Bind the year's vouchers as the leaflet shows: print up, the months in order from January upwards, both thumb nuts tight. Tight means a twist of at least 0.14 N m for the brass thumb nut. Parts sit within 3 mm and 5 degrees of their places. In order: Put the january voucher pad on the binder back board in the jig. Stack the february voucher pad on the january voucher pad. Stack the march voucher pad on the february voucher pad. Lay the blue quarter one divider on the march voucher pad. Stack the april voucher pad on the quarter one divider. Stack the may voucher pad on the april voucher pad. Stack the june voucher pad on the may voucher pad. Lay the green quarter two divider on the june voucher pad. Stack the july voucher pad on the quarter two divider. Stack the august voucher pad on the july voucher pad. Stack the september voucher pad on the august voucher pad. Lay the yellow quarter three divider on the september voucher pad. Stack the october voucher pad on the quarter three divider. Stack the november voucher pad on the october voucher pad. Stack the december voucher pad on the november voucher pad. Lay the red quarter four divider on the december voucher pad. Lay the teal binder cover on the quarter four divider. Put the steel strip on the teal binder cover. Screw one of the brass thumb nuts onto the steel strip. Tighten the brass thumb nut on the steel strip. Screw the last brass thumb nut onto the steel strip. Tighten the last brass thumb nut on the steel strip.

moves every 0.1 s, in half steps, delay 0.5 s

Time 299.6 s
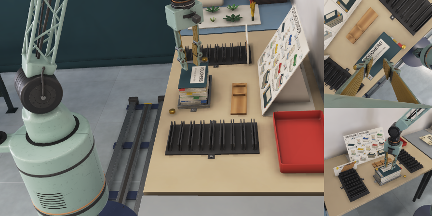C534 R500700618501600501414502450042e431525584

R463498449496424502500
R461500449496422502500
R463502449497422500500
R463502449497424500500
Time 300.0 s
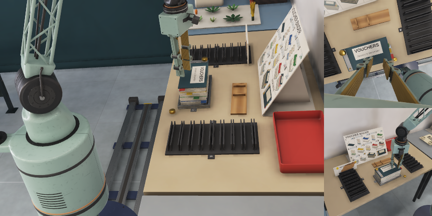C534 R492700608501600501453501412042e426522578

R468516455496436502500
R477540469496454502500
R488570483497472503500
R494592492499488501500
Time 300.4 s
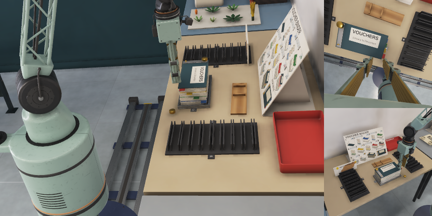C534 R485700597501600501507501400042e420519573

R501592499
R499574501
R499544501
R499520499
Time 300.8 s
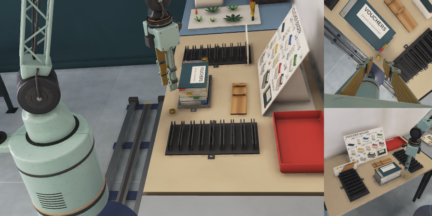C534 R478704588501600501551500414042e419518569

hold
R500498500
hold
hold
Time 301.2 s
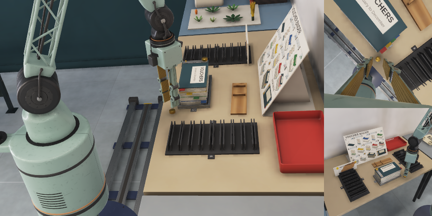C534 R478722587499600500555501417042e438527575

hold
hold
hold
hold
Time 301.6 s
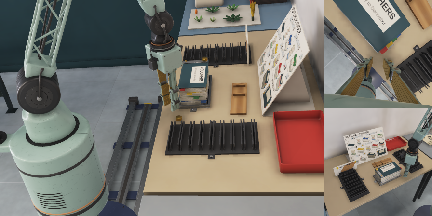C534 R478724587500600500555500417042e441528575

R500476500
R500448500
R499412499
R501398499
R503408494499496501500
R507438487499490501500
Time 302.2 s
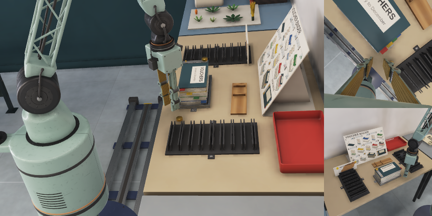C534 R478724587500600500555500417042e441528575

R518476464499476501500
R524500443499460501500
R530538437499446501500
R526568447499438501500
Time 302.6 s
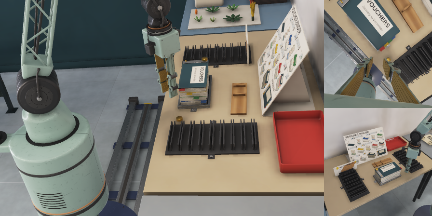C534 R478706587501600500555500417042e424520570

R515590467499440499500
R505594486497450497500
R499578499497464497500
R500554500497474497500
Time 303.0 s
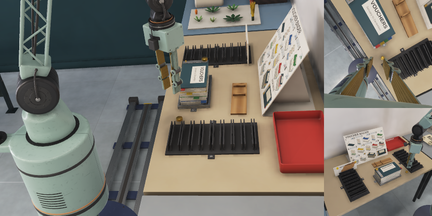C534 R482702579500600501572500430042e417517565

R497526500
hold
hold
R500498500500500500500
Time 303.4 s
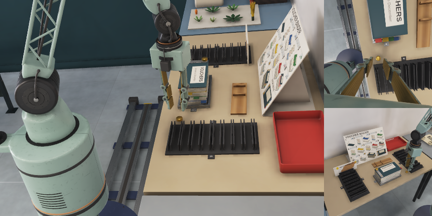C534 R484719573499600501593501463042e436525564

hold
hold
hold
hold
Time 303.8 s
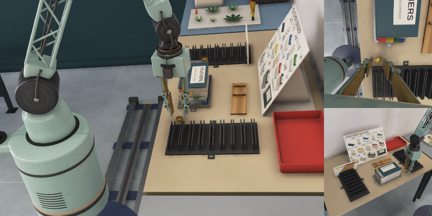C534 R484724573500600500596500471042e444529566

hold
R501516499
R501530499
R501538499
R500530500
R500518500
R500506500
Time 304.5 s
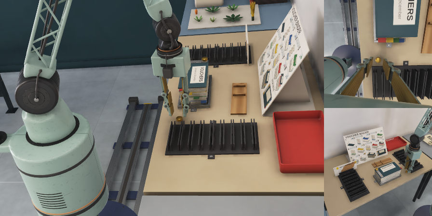C534 R484724573500600500596500471042e444529566

hold
hold
R500500500500500500460
R500500500500500500460
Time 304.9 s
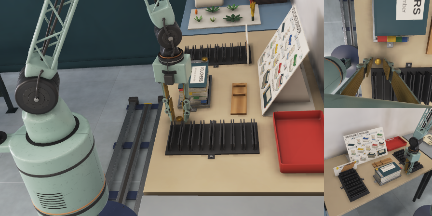C534 R484731573500600500596500471042e451533567

R500500500500500500460
R499500501500500500460
hold
R500500500
R500496500
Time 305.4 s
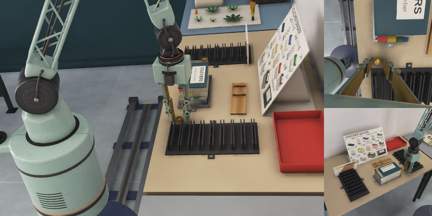C534 R484731573500600500596500471042e452533567

R500476500
R500454500500496500500
R500434500500480500500
R500424500500464500500
